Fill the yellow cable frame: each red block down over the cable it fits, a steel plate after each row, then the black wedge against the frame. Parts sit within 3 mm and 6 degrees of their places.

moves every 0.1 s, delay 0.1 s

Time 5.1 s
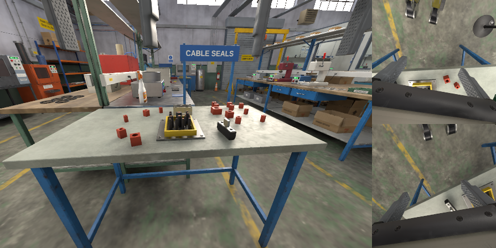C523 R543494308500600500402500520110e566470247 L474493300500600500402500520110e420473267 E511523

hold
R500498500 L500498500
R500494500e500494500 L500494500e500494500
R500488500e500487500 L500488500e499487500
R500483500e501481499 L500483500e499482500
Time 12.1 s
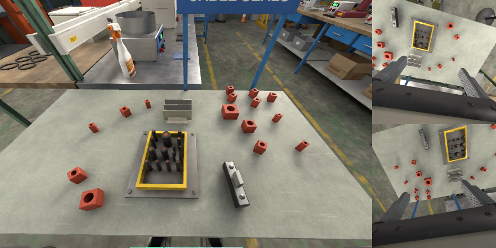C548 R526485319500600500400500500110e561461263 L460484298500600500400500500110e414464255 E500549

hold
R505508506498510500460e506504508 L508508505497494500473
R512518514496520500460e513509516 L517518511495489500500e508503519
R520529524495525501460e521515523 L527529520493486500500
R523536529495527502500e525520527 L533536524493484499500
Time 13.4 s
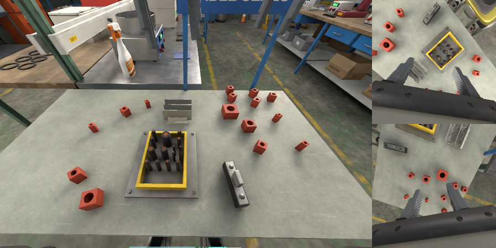C548 R552525350483598490451500587053e582483287 L497523323516596477419499442083e436472282 E500549

R525538530499528505500e512527512 L536539525495484495500e517529528
R526538530499528505500e511528511 L536538525495483494500
R524538531500528505500e509528511 L536538525496483493500
R524538531501528505500e506526509 L536538525497484494500
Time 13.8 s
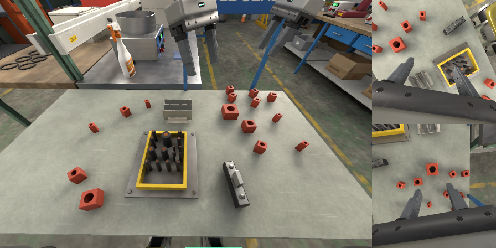C548 R564544365471596499498500600053e588499294 L515543335531592475438500421083e448487296 E500549

R525538530501528505500e505527509 L536538525497484494500
R525538530501528505500e504529509 L536538525497483493500e519539517
R525539531502528505500 L536538526497483492500
R524539530503528504500 L536539526498483492500
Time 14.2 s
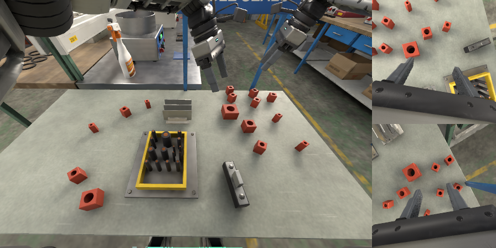C548 R574559377467594512536500593053e589509297 L529558344544587478457499410083e455499302 E500549

R523539529503528504500 L535539525498484493500e524546505
R522540528504528504500 L533541523499484493500
R518542524504528504500 L527543521499483492500
R514541518504527503500 L521542516500483492500
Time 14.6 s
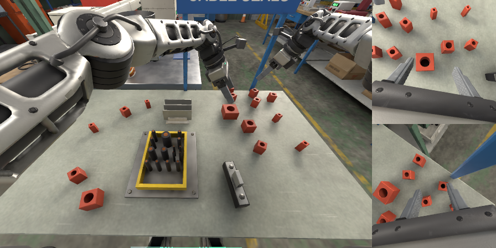C548 R584577389470591530571500570053e587522301 L544576354557581488480499402083e467520305 E500549

R509531511504524502500 L513533510500486494500
R503520504504519502500 L505521505501489495500
R500508501502511501500 L500509503501493497500
L499502501
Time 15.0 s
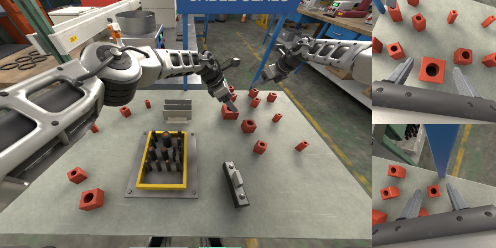C548 R587589393479588543590500543053e592526299 L549589358566575500500500400083e467529305 E500549

hold
hold
hold
R500500500
R500504499500499500500 L500504500
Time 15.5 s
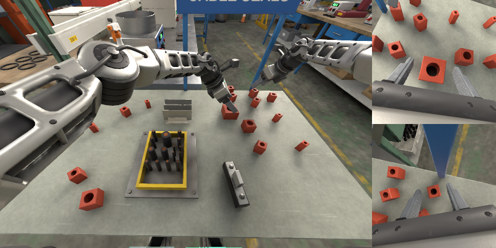C548 R587589393480588543591500542053e592525299 L549589358566575501501500400083e466529306 E500549

R499511498500498500500 L499511499
R499514497501497500500 L499515498
R499513498 L499515499
R499510499500499500500 L499512499
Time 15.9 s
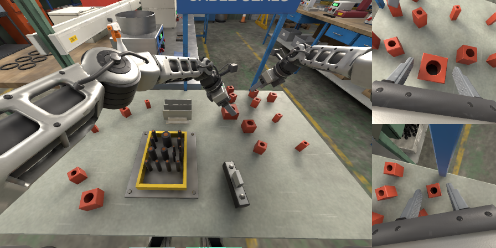C548 R587594392479588543589500545053e593527298 L548593357566575500501500400083e466531306 E500549

R499507500 L500508500
R499504500 L500504501
hold
hold
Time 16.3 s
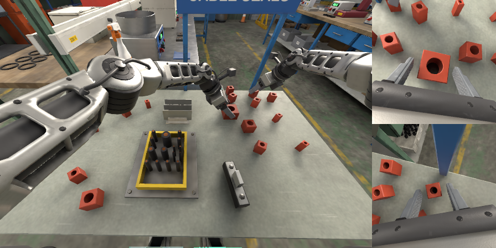C548 R587596392478588543589500545053e592529299 L548597358566575501501500400083e466534305 E500549

R501500500500500500466 L500500500500501500466
hold
R500500500
hold
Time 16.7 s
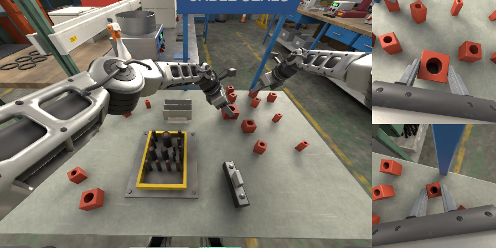C548 R587596392478588543589500545027e592529299 L548597357566575500500500400056e467534305 E500549

hold
L500499500
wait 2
R500500500500500500504
L500498500
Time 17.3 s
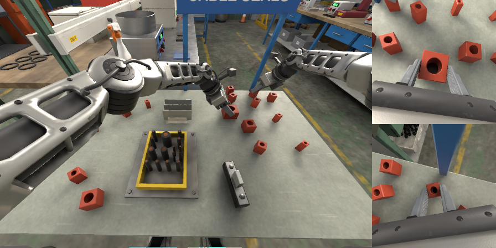C548 R587596392478588543589500545026e592529299 L548597357566575500500500400055e467534305 E500549

L500487500
L499474500
L495460498
L490451494
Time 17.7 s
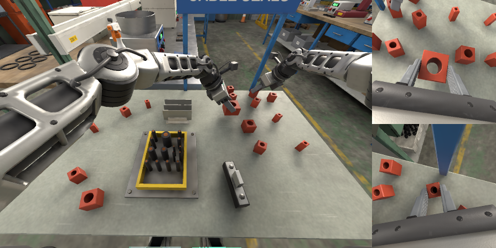C548 R587596392478588543589500545027e592529299 L548589357566575500500500400055e465530306 E500549

L477455486
L465467478
L456481473
L453492471
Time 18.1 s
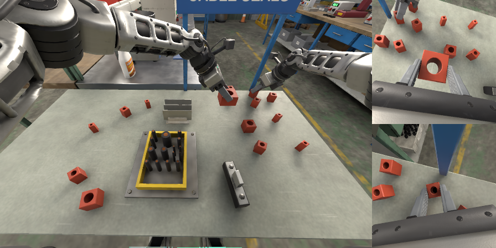C548 R587596392478588543589500545027e592529299 L536571350566575501500501400055e449511307 E500549

L451498470
L450501470499501500500
L450502470
L451502470500501500500
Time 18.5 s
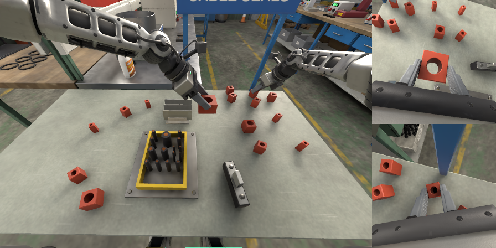C548 R587596392478588543589500545027e592529299 L515570337566575500500500400055e425502302 E500549

L451501470e454492474
L451502470e456495471
L453506472e456505471
L458510475499501500500e458517473
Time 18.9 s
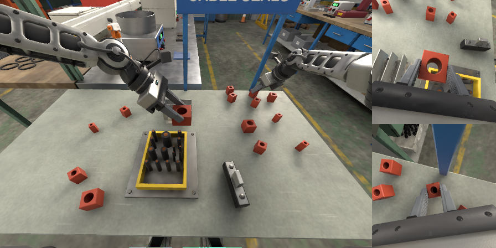C548 R587596392478588543589500545027e592529299 L494571324566575500499501400055e405499290 E500549

L471512483e469521481
L484513491500501501500e483519491
L494509497
hold
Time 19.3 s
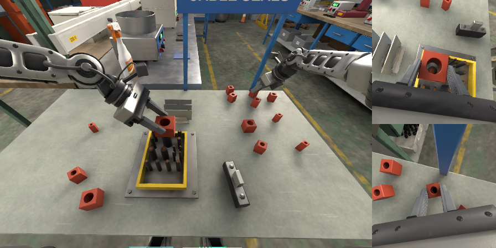C548 R587596392478588543589500545027e592529299 L483575317566575499498500400055e391506282 E500549

hold
hold
L499505499
L499510498e498509502
L499512498e497512502
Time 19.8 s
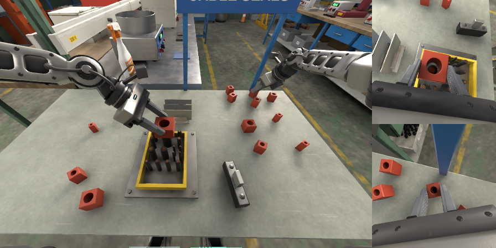C548 R587596392478588543589500545027e592529299 L483577317566575499498500400055e390508282 E500549

L500512500e499510503
L500514500
L500516500
L500522500499499501504
